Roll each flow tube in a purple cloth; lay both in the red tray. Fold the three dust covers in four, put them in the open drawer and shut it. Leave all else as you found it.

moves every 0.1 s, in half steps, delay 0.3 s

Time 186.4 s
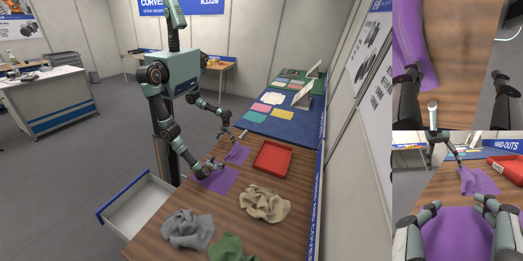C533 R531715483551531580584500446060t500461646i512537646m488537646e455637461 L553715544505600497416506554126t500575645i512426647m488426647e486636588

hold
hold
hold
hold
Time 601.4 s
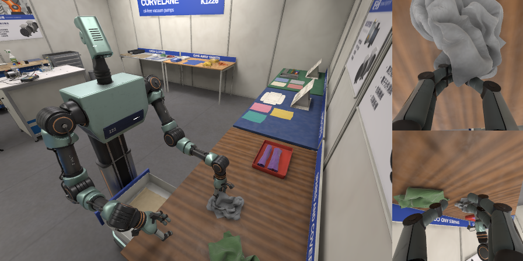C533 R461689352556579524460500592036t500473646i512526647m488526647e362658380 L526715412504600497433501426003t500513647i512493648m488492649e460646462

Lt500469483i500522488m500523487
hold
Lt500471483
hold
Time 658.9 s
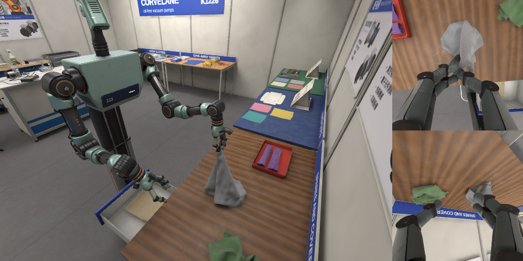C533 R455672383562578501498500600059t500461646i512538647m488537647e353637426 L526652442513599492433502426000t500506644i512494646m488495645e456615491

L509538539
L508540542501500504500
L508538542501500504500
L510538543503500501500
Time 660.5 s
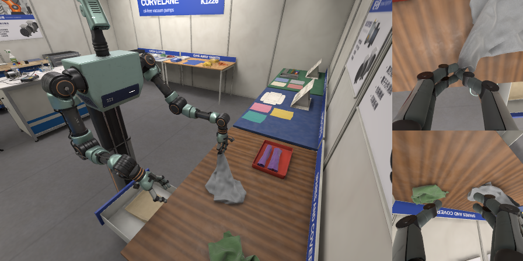C533 R456672383562578501498500600059t500461646i512538647m488537647e353637426 L535689480503600498433500426000t500506644i512494646m488495645e463621517

L505522528501500502500
hold
hold
hold
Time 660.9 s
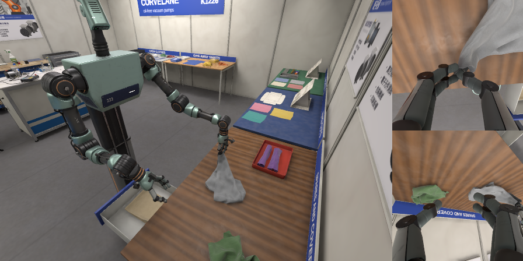C533 R456672383562578501498500600059t500461646i512538647m488537647e353637426 L538698489500600500433500426000t500506644i512494646m488495645e466619520

hold
hold
L497496497
hold
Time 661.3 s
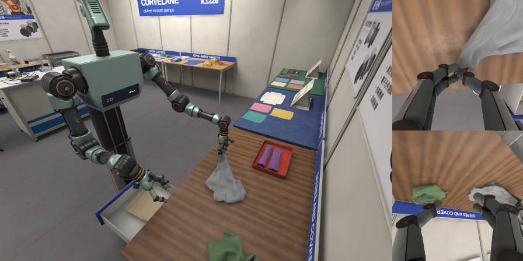C533 R455672383562578501498500600059t500461646i512538647m488537647e353637426 L538698490500600500433500426000t500506644i512494646m488495645e467619520

hold
hold
R498498501501502502500t500501500i500499500m500499500 L498498501
R496504500504512509500t500505500i500495500m500495500 L499498509
R494512496508524514500 L501498514
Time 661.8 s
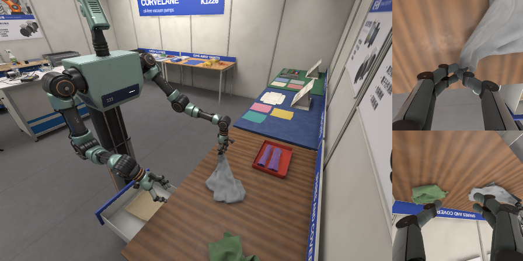C533 R456672383562578501498500600059t500461646i512538647m488537647e353637426 L538698489500600500433500426000t500506644i512494646m488495645e467619519

R494516496508528516500t500505500i500495500m500494500 L503498518500498500500
R493514494509530518500t500505500i500495500m500495500 L501498519
R492514495509530518500t500504499i500497499m500496499 L501498519
R492514495509528518500t500511498i500491498m500491498 L501498519
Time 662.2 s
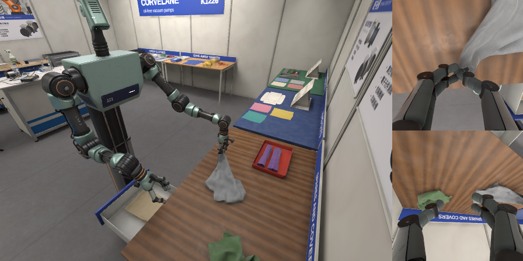C533 R455674383556583498510496599051t500465646i512534647m488533647e356637428 L538698491500600500433500426000t500506644i512494646m488495645e467619520

R493514494509528518500t500503499i500497499m500497499 L500498517
R493514494509530518500t500499501i500500501m500501501 L500498517500498500500
R493514494511530517500m500503501 L502498516
R492516495511528517500 L503498518
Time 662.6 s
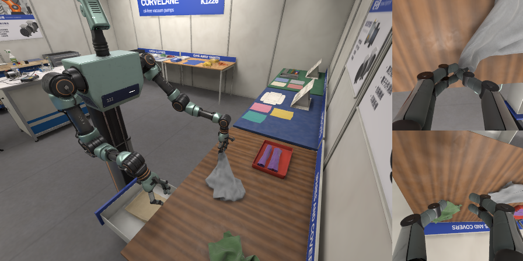C533 R453677381543590493532492594037t500473644i512527646m488526646e362636430 L539698495500600500434500425000t500506644i512494646m488495645e467619523

R493516492509528518500m500501500 L503498518
R493514492509530518500 L500498517
R493514492509530518500 L500496517500498500500
R492516495509528518500 L502496516
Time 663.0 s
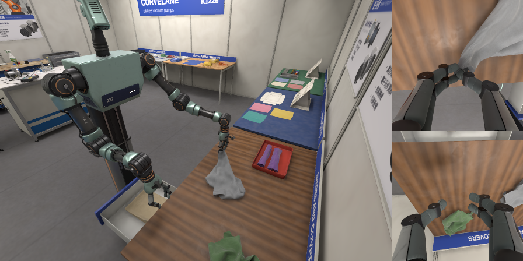C533 R452682380528596492554491584041t500470646i512529647m488528647e368635429 L540698499500600500434500424000t500506644i512494646m488495645e468618525

R492516495509528518500 L501498519
R493514492508528516500 L500498517
R493514492510528515500 L500498517
R493514492510528515500 L501498514500498500500
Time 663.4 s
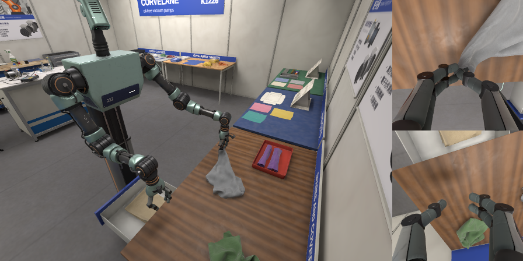C533 R450685378513599494572495569042t500470646i512529647m488529647e375633425 L541698502500600500435500424000t500506644i512494646m488495645e468618527

R493508494506518510500 L500498511
hold
hold
L496496500
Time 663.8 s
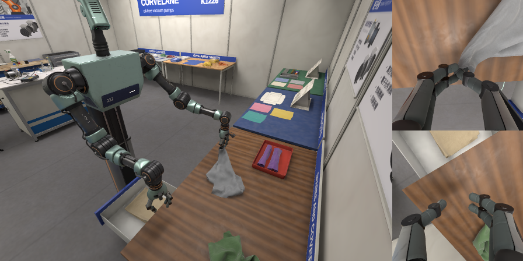C533 R449689377501600500585500552042t500470646i512529647m488529647e380630420 L542699506500600500436500423000t500506644i512494646m488495645e469618529

hold
hold
hold
L495498498 B500501500
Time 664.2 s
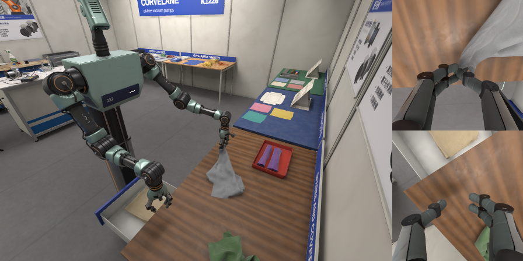C533 R449689377500600500586500552042t500470646i512529647m488529647e381630419 L542698506500600500436500423000t500506644i512494646m488495645e469618529

L492496497 B501502500
L490496497 B502504500
L490498497 B502505500
L490498495 B502505500
L489498494 B502505500
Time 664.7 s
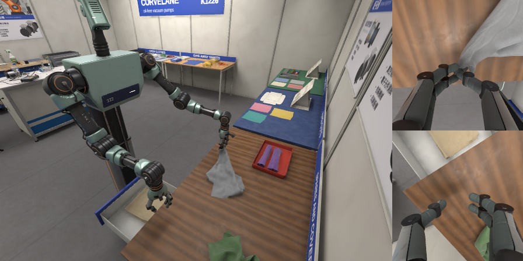C533 R449689377500600500585500552042t500470646i512529647m488529647e381630419 L542698506500600500436500423000t500506644i512494646m488495645e468618530

L484498491 B503506500
L481496490 B503508500
L482496492 B503509500
L484498491 B503509500
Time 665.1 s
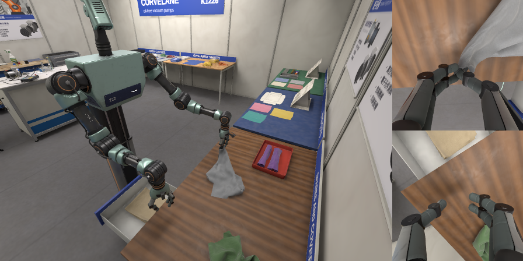C533 R452689379500600500585500552042t500470646i512529647m488529647e383630421 L542699506500600500436500423000t500506644i512494646m488495645e469619531

L480500488 B504510500
L478498487 B505511500
L478498487 B505511500
L477498485 B505511500
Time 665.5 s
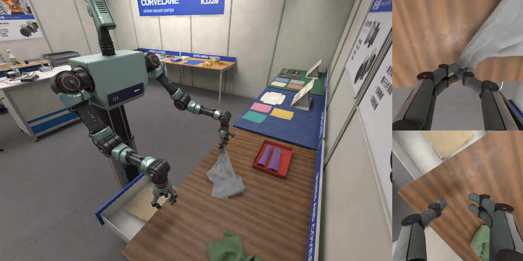C533 R455689381500600500585500552042t500470646i512529647m488529647e386630423 L542699506500600500436500423000t500506644i512494646m488495645e469622534

L475496484 B505512500
L473498487 B505513500
L475498484 B505514500
L475498484 B505514499
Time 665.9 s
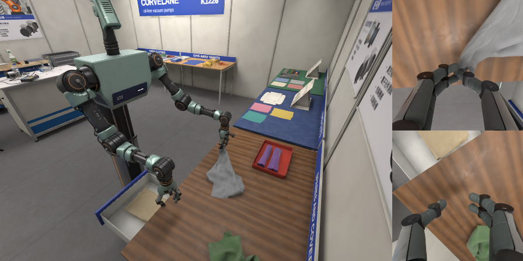C533 R459689384500600500585500552042t500470646i512529647m488529647e391630426 L542698506500600500436500423000t500506644i512494646m488495645e470624537

L473498485 B506514499
L472498483 B506515500
L471498481 B506515500
L471496481 B506515500
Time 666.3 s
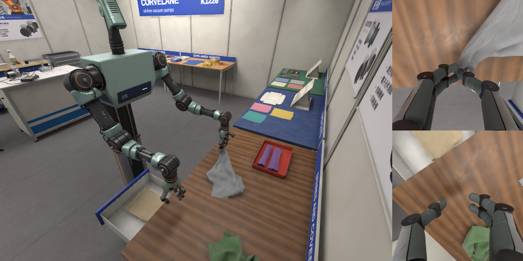C533 R464689388500600500586500552042t500470646i512529647m488529647e396630430 L542698506500600500436500423000t500506644i512494646m488495645e471627540

L469498482 B506516500
L469498482 B506516500
L470498484 B506516500
L470498484 B506515500
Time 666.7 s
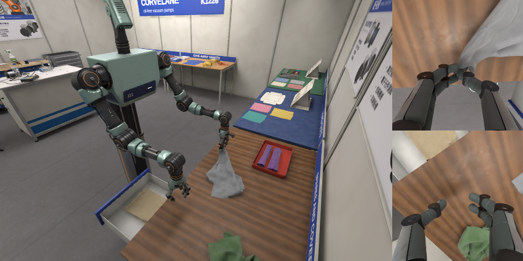C533 R471689391500600500586500552042t500470646i512529647m488529647e402630433 L542698506500600500436500423000t500506644i512494646m488495645e472629543

L470496479 B506516500
L469498480 B507516500
L469498482 B507516500
L472498483 B506515500
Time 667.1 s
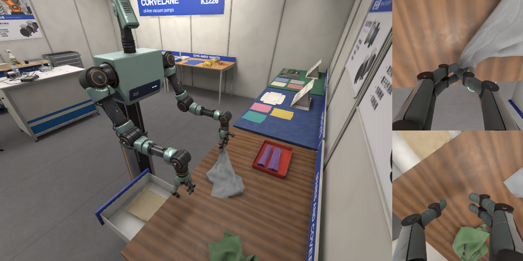C533 R477689396500600500586500552042t500470646i512529647m488529647e408630438 L542698506500600500436500423000t500506644i512494646m488495645e473631546

L472498483 B506515500
L472498483 B506515500
L472498483 B506514500
L472498483 B505514500
